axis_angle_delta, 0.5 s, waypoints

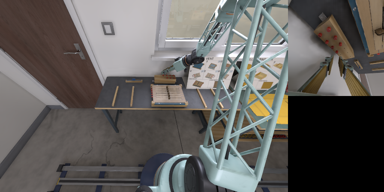R 872 2 115, 44 53 -72, -77 64 0, 24. Base. Head 0 50. Camera 57 210 707, 64 0 -77, 0 -100 0

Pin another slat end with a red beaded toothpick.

position: 0.0 0.0 -2.9; rotation: 0.47 -0.75 -0.48 1.0
base: 0.0 0.0 0.0
